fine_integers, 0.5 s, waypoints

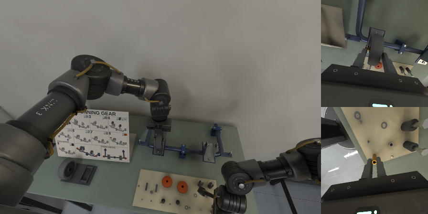R 275 -201 46, 0 0 -100, 99 -13 0, 13. L 533 80 171, 0 0 -100, 0 -100 0, 46. Base. Camera 129 12 815, 68 10 -73, 15 -99 0
27500,-20130,4640,23569,20739,-24,1262,53318,8009,17078,-31367,-37,32,4562,0,0,0

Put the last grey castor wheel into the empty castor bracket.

27479,-20128,4650,23569,20739,-22,0,50714,14188,22224,-31375,-49,-40,5462,-7,-1,-2
